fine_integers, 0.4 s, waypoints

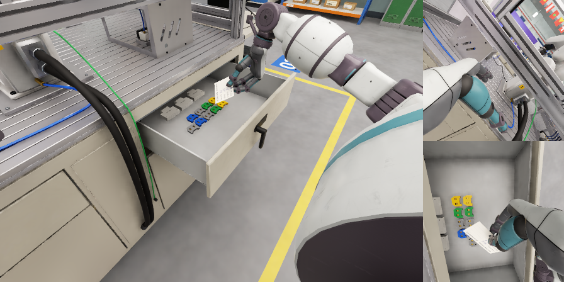R 601 -696 767, 46 66 -59, -37 -47 -81, 0, tips 22 47 153, 30 64 154, 6 64 154. L 673 -4 976, 61 -77 -19, -77 -63 9, 119, tips 21 13 152, 30 -130 154, 6 -130 154. Camera 236 -65 1192, 42 -57 -71, -81 -59 0
60105,-69623,76707,-21078,7037,-3237,0,2156,4719,15270,2989,6393,15408,570,6377,15409,67326,-406,97633,18829,-8074,14850,11900,2134,1348,15195,2993,-12955,15362,579,-13006,15449

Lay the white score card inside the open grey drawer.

56998,-69335,68499,-23075,4263,-260,0,2238,5776,14911,2953,5820,15188,600,6017,15236,67377,-460,97609,18833,-8073,14845,11900,2133,1347,15195,2993,-12955,15362,579,-13005,15449
